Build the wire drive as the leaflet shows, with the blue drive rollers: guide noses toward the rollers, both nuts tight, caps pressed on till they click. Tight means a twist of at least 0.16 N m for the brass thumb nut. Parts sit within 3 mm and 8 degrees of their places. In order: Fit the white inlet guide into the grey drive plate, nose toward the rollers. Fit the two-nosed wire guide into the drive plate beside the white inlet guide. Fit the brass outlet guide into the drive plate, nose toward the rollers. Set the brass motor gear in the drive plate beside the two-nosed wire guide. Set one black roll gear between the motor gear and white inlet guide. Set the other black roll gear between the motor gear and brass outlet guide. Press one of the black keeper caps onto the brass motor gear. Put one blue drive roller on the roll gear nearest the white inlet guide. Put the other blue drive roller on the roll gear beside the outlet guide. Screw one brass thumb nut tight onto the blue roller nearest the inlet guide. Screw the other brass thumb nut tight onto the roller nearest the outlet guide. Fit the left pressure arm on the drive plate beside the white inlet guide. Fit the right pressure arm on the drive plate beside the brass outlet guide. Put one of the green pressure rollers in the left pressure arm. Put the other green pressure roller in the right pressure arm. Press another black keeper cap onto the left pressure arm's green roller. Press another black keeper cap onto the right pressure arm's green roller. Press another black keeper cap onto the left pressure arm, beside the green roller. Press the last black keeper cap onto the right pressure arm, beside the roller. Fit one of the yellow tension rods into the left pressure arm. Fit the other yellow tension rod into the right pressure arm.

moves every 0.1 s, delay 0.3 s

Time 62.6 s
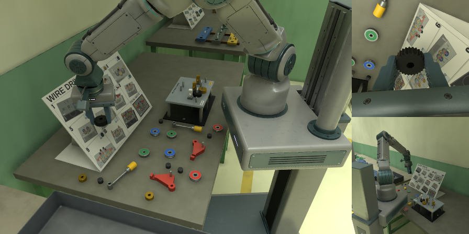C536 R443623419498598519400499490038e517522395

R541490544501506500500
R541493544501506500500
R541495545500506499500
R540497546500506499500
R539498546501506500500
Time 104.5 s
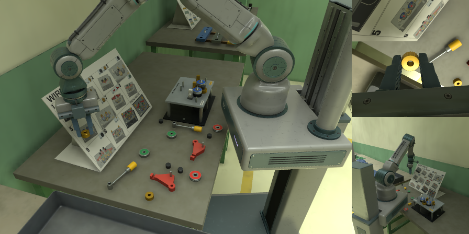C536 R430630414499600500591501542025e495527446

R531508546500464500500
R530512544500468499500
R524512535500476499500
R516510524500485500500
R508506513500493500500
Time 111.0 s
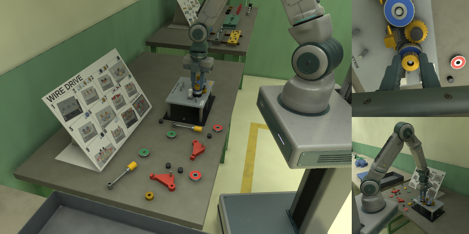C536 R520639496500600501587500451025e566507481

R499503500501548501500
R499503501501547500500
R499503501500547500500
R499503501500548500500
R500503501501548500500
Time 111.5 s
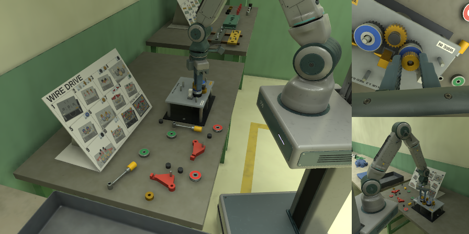C536 R520639496500600501516501401025e561506474

R500503501501548500500
R500503502501548500500
R500503502500548501500
R501503502500548501500
R501504502500548500500
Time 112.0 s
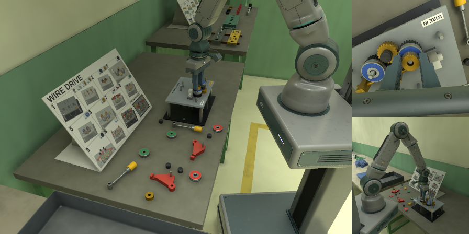C536 R520639496500600500434500425025e557506467

R501504502500548500500
R501504502500548500500
R501504502500548500500
R501504502500548500500
R502504502500547500500
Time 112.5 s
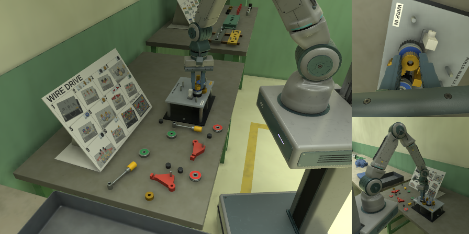C536 R520639496499600500400499505025e553507460

R502505501500548500500
R502505501500548500500
R502505501500548500500
R502505501500548500500
R502505501500548500500
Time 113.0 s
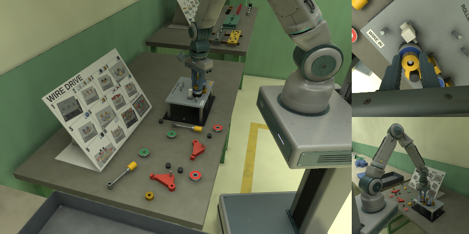C536 R520639496498600500441499581025e548509453

R502505501500540500500
R502505500500522500500
hold
hold
R500500500500500500500
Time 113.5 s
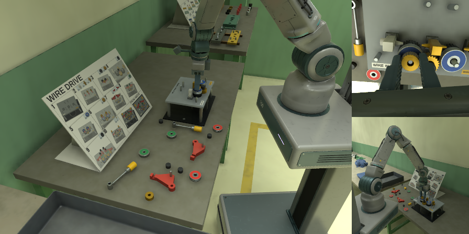C536 R519639496497600501517500598025e543513444

hold
hold
hold
R500500500500500500515
R501502500499500498504
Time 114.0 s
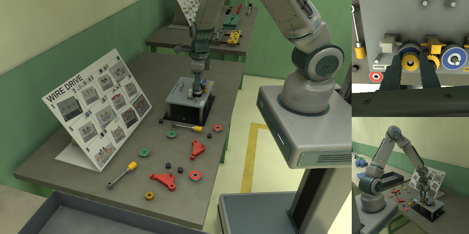C536 R519639496496600501518500598025e543513444

R502504500499500496500
hold
R501501500500500499500
hold
hold
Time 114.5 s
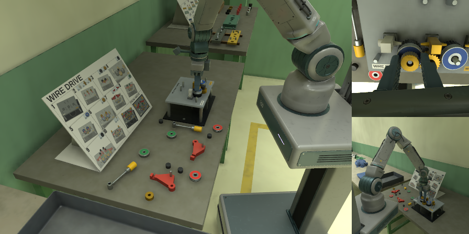C536 R520640496500600500518500598029e541514443

hold
hold
R500493500500494500500
R499487500500484500500
R500490500499467500500
R500497500499451500500
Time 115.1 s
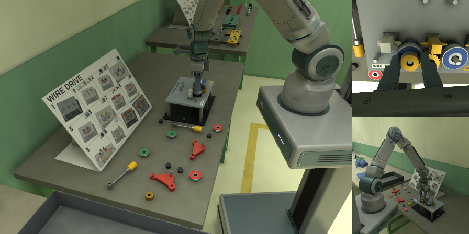C536 R520640496500600500518500598029e541515443

R499500501499444500500
R500500500499443500500
R500500499499443500500
R500500500499443500500
R500500500499443500500
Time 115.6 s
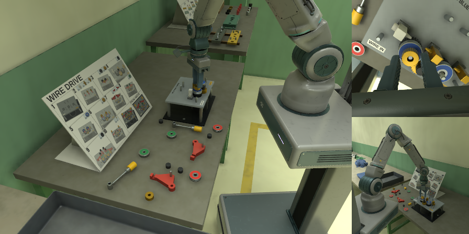C536 R520637496501600500451500587029e547510448

R500499500499443500500
R500499500499443500500
R500500500499443500500
R500500500499443500500
R500500500499444500500
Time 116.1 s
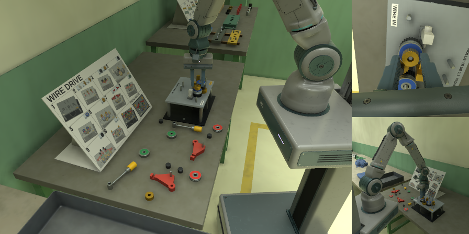C536 R520637496501600500400501497029e553507458

R500500500499444501500
R500500500499443501500
R500500500499443500500
R499500500499443500500
R499500500500443500500
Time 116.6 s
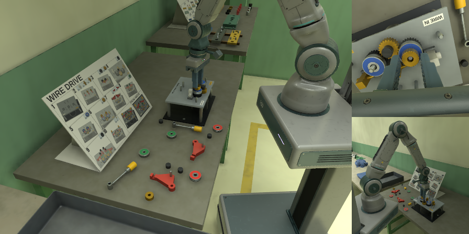C536 R520637496500600500455500411029e559505467

R500500500500443500500
R500500500499443500500
R500500500499443500500
R500500500499443501500
R500500500499443501500
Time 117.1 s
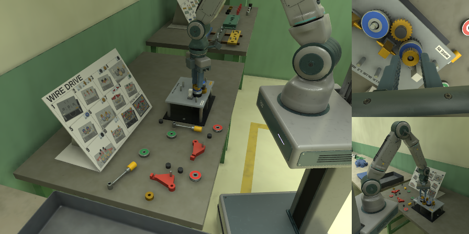C536 R520637496501600501558500419029e564505475

R500500500499443500500
R500500500500443500500
R500500500499444501500
R500500500499444501500
R500500501500443501500
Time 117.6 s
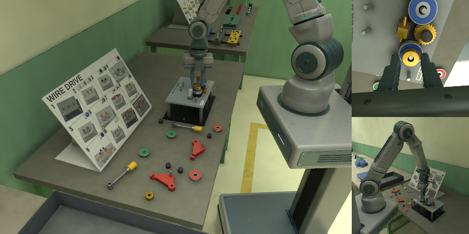C536 R520637496501600500599499514029e569507484

R500501500500446500500
R500507499499460500500e505512520
R500513500499477500500e501514521
R500510500500490500500e500510513
Re500503504
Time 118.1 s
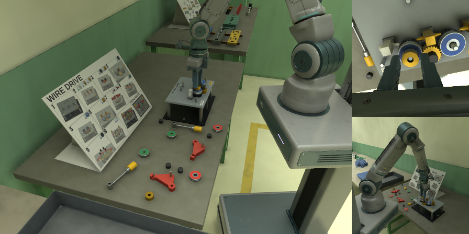C536 R520637496500600500536500593029e575510494

R500500499
hold
R500500500500500500471
hold
hold
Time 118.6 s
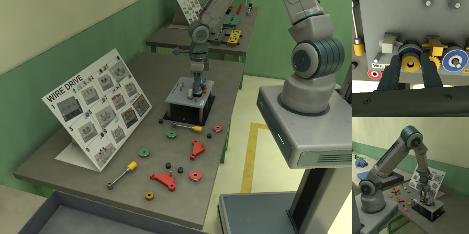C536 R520640496501600500515500599029e575514499

hold
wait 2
R500500500500524500500
R500500500500547500500
R500500499500555500500
R500500499501555500500
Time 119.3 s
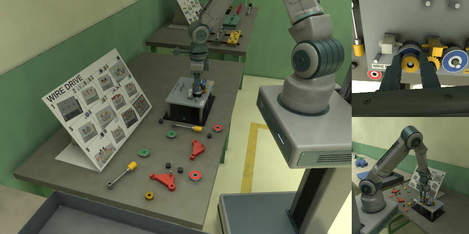C536 R520641496501600500529500596025e574514498

R500500499501555499500
R500500499500556499500
R500500499500556499500
R500500499501555499500
R499500499501555499500
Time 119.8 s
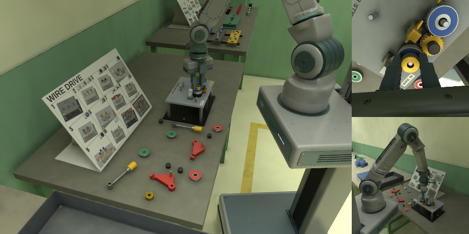C536 R520641497500600500594500533025e570510490

R499500499500555499500
R499500499500555499500
R499500499500556499500
R498500499500556499500
R498500499500555499500
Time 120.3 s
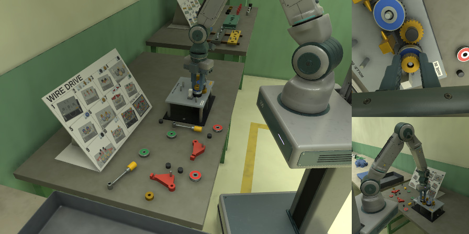C536 R520641496500600500575500434025e564508481

R498501499501555499500
R498501500501555500500
R498501500501555500500
R498501500501556500500
R498501500501556500500
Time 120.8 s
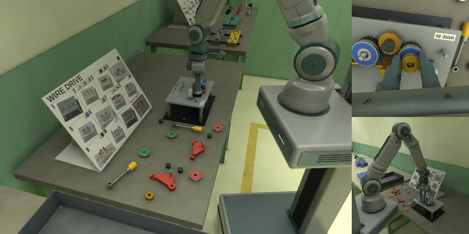C536 R520641496501600500480500402025e558507472

R499500501501555499500
R499500501502555499500
R499500501502556499500
R499500501501556499500
R499500501501555499500
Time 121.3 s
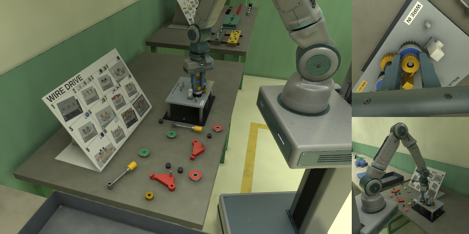C536 R520641496500600499402500479025e552508462

R500500501501555499500
R500500501501555499500
R500500501501556499500
R500500501501556499500
R500500501501555499500
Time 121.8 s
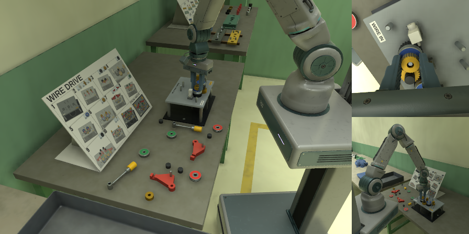C536 R520641496500600499426500567025e547510454

R500500500501551499500
R500500500501532499500
R500500500501511500500
hold
hold
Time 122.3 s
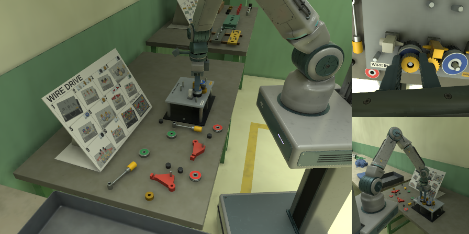C536 R520641496500600499515501599025e541515444

R501500500501500500514
R501500500501500500505
hold
hold
hold
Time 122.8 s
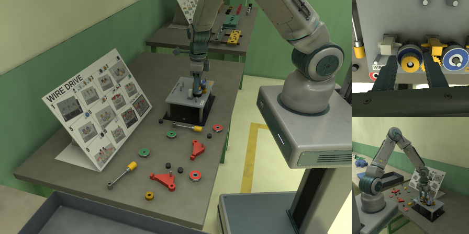C536 R520641496500600500519500598039e540515443

hold
hold
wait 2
R500492500500493500500
R500486500500484500500
R501489500500467500500
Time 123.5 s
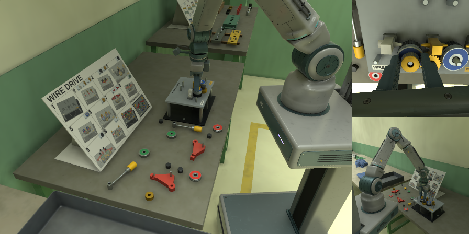C536 R520641496500600500519500598030e540515442

R500497500499451499500
R500500501499444499500
R500500500499443500500
R500499499499443500500
R500500500500443500500
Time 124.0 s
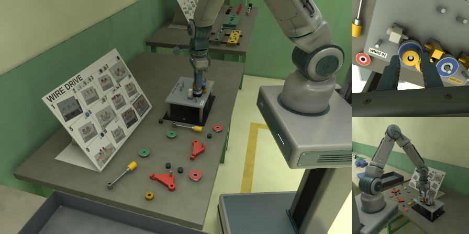C536 R520637496500600500472500596030e545511445

R500500500500443500500
R500500500499443500500
R500500500499443500500
R500500501499443500500
R500499500499443499500
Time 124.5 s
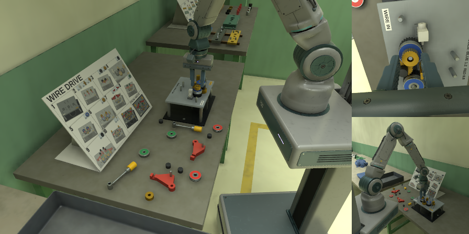C536 R520637496500600501402500520030e552507455

R500499500500443500500
R500500500499443500500
R500500500499443500500
R500500500500443500500
R500500500500443500500
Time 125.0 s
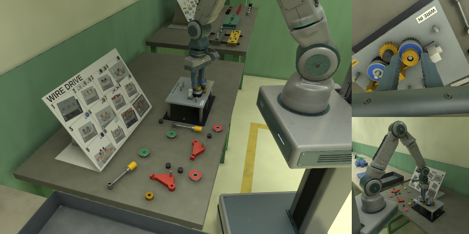C536 R520637496500600501437501422030e557505464

R500500500499444500500
R500500500499444500500
R500500500500443500500
R500500500500443500500
R500500500499443500500
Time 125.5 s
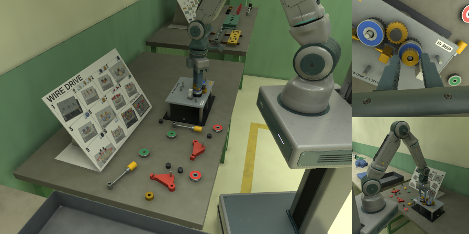C536 R520637496500600501539500408030e563505473

R500500500499443500500
R500500500500443500500
R500500500500443500500
R500500500499443500500
R500500500499443500500
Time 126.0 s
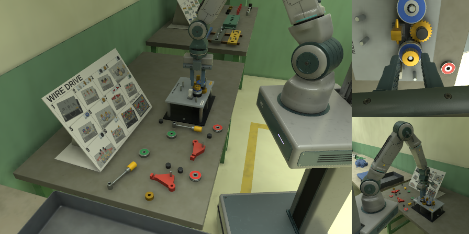C536 R520637496500600500600500492030e568506482

R500500500500443501500
R500501500500446500500
R500507500499461500500e506512520
R500514500499477500500e501515521
R500511500500490500500e499510513
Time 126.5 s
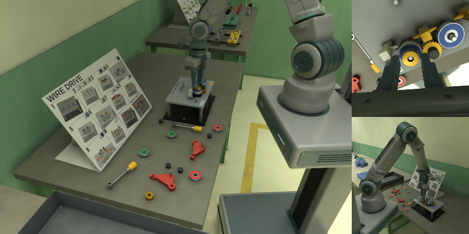C536 R520637496500600501554499584030e574509491

hold
hold
hold
R500500500500500500470
hold
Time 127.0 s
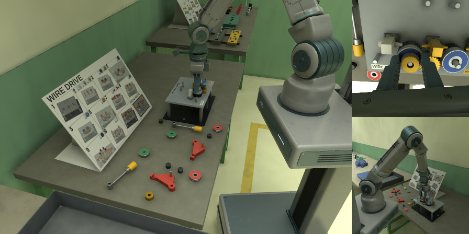C536 R520641496501600501515499599030e575514499

hold
hold
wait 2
R500500500500523500500
R500500500500547500500
R500500500501555500500
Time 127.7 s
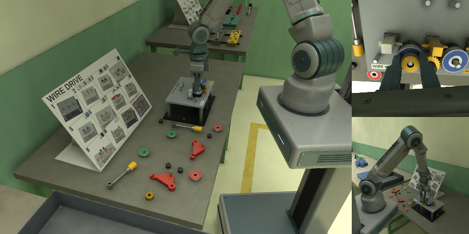C536 R520641496501600501515499599025e575514499

R500500500501555500500
R500500500501556500500
R500500500501556500500
R500500499501555500500
R500500499501555499500
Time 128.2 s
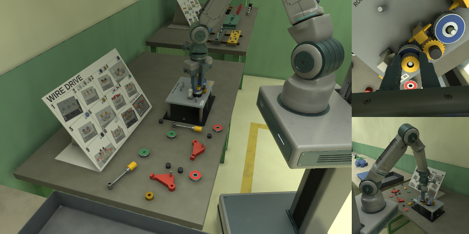C536 R520641496500600500585500552025e571511492

R500500499501555499500
R500500499501555499500
R500500499501555500500
R500500500501555500500
R500501500501556500500
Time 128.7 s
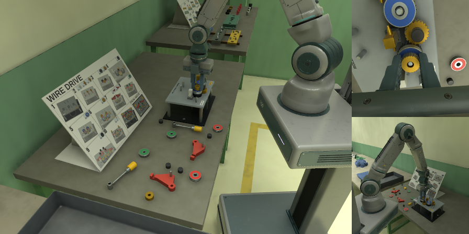C536 R520641496500600501587500451025e565508482

R500501500501556500500
R500501500501555500500
R500501500501555500500
R500501500501555499500
R500501500501555499500
